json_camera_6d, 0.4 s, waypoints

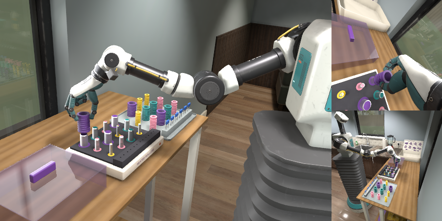R -275 18 1012, -8 91 40, -96 4 -28, 34, tips 15 21 124, 23 69 125, 6 71 125, -10 43 56, -22 42 50. Base. Camera 601, 7 -91 -40
{"arm": {"position": [-0.275, 0.018, 1.012], "rotation": [0.274, 0.405, -0.873, -0.959, 0.043, -0.281], "gripper": 0.034, "thumb": [0.015, 0.021, 0.124], "index": [0.023, 0.069, 0.125], "middle": [0.006, 0.071, 0.125], "ring": [-0.010, 0.043, 0.056], "little": [-0.022, 0.042, 0.050]}, "base": [0.000, 0.000, 0.000]}

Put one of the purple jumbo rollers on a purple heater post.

{"arm": {"position": [-0.276, 0.030, 1.012], "rotation": [0.271, 0.433, -0.860, -0.959, 0.045, -0.280], "gripper": 0.020, "thumb": [0.014, 0.033, 0.122], "index": [0.023, 0.065, 0.124], "middle": [0.006, 0.065, 0.123], "ring": [-0.011, 0.043, 0.056], "little": [-0.021, 0.041, 0.051]}, "base": [0.000, 0.000, 0.000]}
